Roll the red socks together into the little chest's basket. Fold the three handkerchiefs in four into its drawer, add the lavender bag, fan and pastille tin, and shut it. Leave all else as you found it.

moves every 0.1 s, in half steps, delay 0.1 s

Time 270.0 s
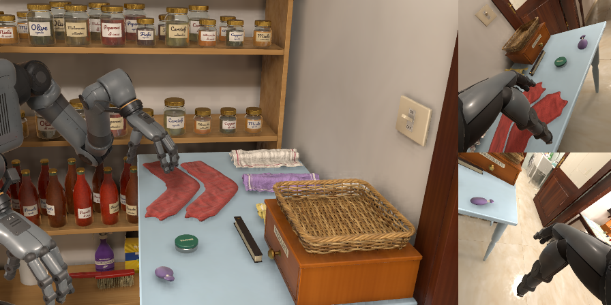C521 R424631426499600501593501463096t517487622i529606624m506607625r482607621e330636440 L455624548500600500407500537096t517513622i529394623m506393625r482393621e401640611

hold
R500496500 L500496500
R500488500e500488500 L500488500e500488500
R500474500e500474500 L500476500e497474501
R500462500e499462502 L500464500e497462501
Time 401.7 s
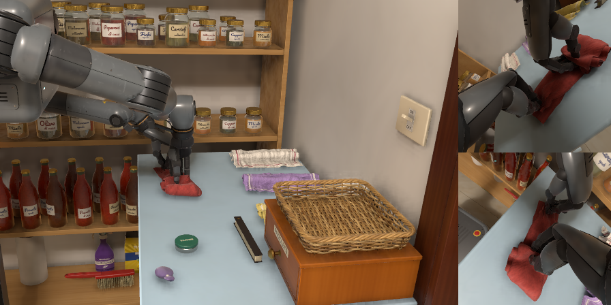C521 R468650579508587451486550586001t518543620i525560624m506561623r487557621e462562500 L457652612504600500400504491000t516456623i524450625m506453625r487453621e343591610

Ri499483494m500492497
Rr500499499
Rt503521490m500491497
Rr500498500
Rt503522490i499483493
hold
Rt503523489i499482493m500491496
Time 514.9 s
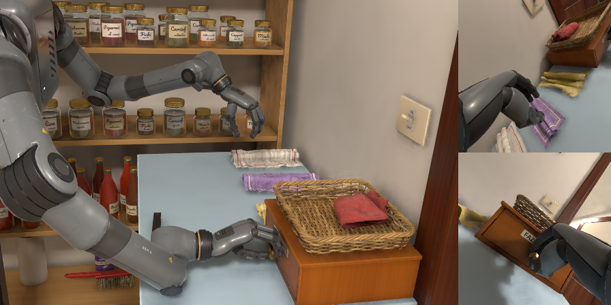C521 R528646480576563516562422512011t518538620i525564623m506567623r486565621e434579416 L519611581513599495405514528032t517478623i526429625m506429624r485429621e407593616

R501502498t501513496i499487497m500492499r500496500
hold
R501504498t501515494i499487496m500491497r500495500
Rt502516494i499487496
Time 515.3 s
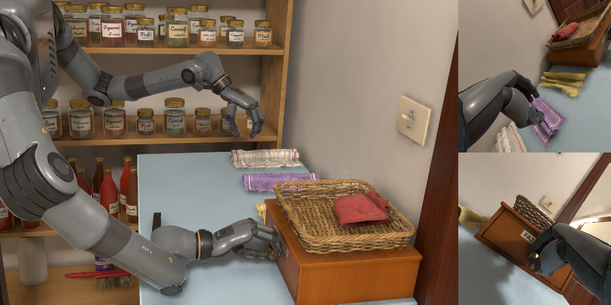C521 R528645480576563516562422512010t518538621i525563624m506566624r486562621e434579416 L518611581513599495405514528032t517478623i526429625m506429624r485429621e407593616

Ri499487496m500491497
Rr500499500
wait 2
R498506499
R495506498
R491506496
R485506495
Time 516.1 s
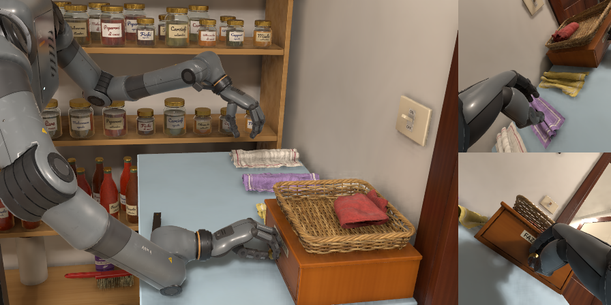C521 R528645480576563516562422512009t518539621i525562624m506566624r486559621e434579416 L519611581513599495405514528032t517478623i526429625m506429624r485429621e407593616

R478504495
R474504495
R474504495
R475504493
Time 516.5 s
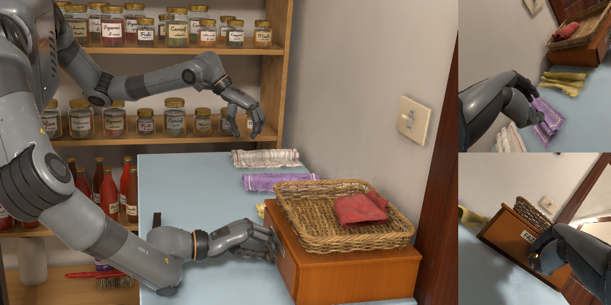C521 R526645480576563516562422512009t518539621i525563624m506566624r486559621e433579415 L519611581513599495405514528032t517478623i526429625m506429624r485429621e407593616

R475504493
R472504494
R475504493
R475504493
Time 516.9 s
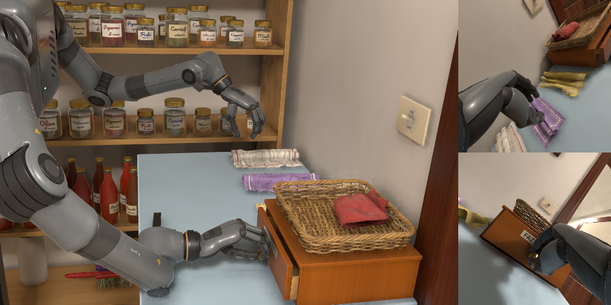C521 R522645479576563516562422512009t518539621i525563624m506566624r486559621e431578413 L519611581513599495405514528032t517478623i526429625m506429624r485429621e407593616

R476504494
R478504495
R481504494
R485504495
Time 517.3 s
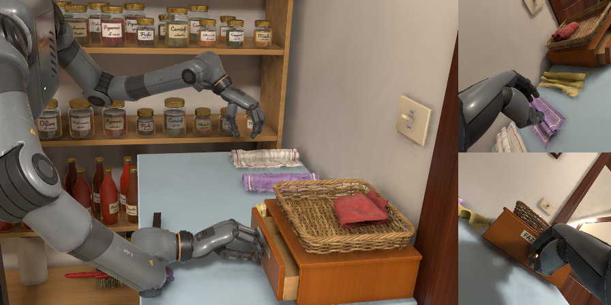C521 R518645478576563516562422512009t518539621i525563624m506566624r486559621e429578412 L519611581513599495405514528032t517478623i526429625m506429624r485429621e407593616

hold
R491504496
hold
hold
R489504495
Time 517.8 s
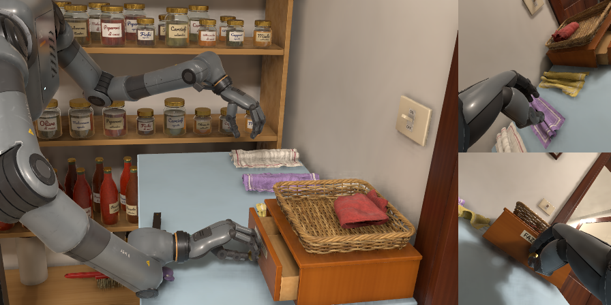C521 R517645478576563516562422512009t518539621i525563624m506566624r486559621e428577411 L519611581513599495405514528032t517478623i526429625m506429624r485429621e408593616

R485504495
R481504494
R476504494
R473504492
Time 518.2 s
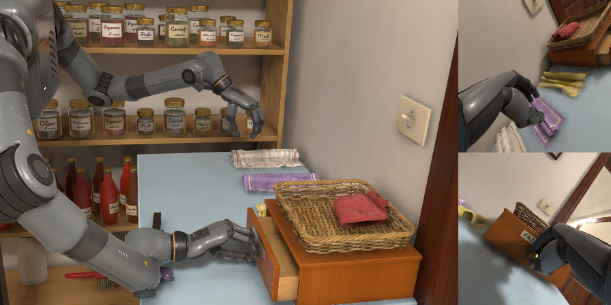C521 R515645478576563516562422512009t518539621i525563624m506566624r486559621e428577411 L519611581513599495405514528032t517478623i526429625m506429624r485429621e408593616

R471504491
R471504491
R469504491
R467504492e493492490
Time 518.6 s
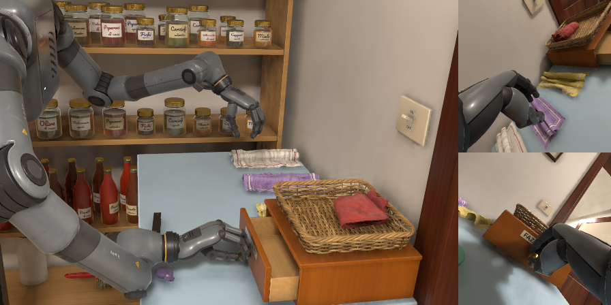C521 R511645477576563516562422512009t518539622i525563624m506566624r486559621e426576409 L519611581513599495405514528032t517478623i526429625m506429624r485429621e407593616

R467506490t500506498i499487496m500490497r500499500
R471508491t500502500m500492498r500498500
R469508491t500503499m500491497
R467508490t500504498i499487495
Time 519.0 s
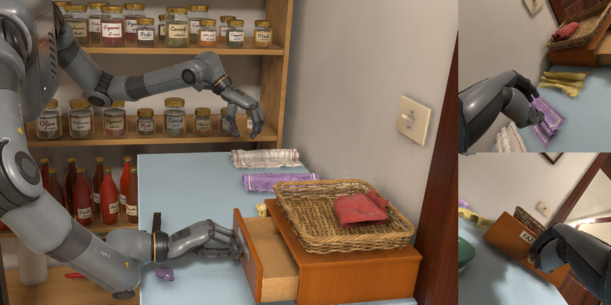C521 R506644476576563516561422512000t519550618i525561624m506564624r486558621e424575407 L519611581513599495405514528032t517478623i526429625m506429624r485429621e408593616

R469508491i499486495
R471510491t501504498
R475510493
R477508492
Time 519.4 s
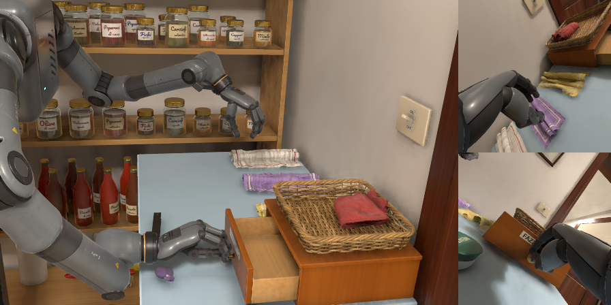C521 R502644475576563516561422512000t518550617i525561624m506564625r487557621e422574406 L519611581513599495405514528032t517478623i526429625m506429624r485429621e408593616

R481508494t501504498
hold
hold
hold
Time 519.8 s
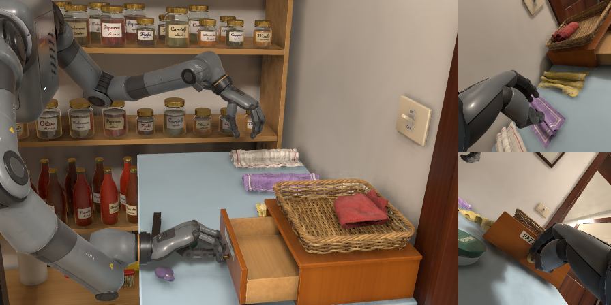C521 R499644475576562516561422512000t518551617i525560624m506564625r487557621e421574405 L519611581513599495405514528032t517478623i526429625m506429624r485429621e408593616

R489510495
R485510493
R482510492
R479510493
R479510493
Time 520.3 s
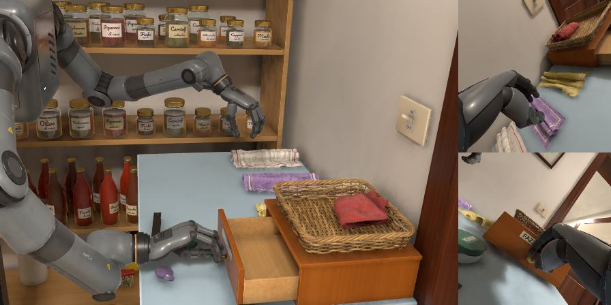C521 R497644474577562516561422512000t518551617i525561625m506564625r487557621e420573405 L519611581513599495405514528032t517478623i526429625m506429624r485429621e408593616

R477510492
R475510491
R475510491
R477510492
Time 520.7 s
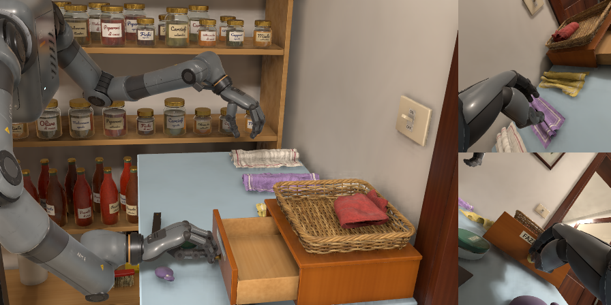C521 R494644474577562516561422512000t518551617i525561625m506564625r487557621e419573404 L519611581513599495405514528032t517478623i526429625m506429624r485429621e408593616

R479510493
R482510492
R484510493
hold
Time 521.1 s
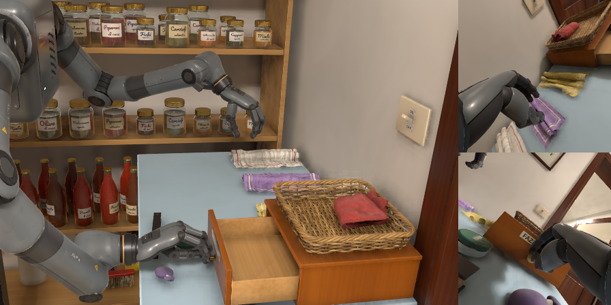C521 R491644473577562516561422512000t518551617i525561625m506564625r487557621e418572404 L519611581513599495405514528032t517478623i526429625m506429624r485429621e408593616

hold
hold
R490510493
R485510493
R484510493
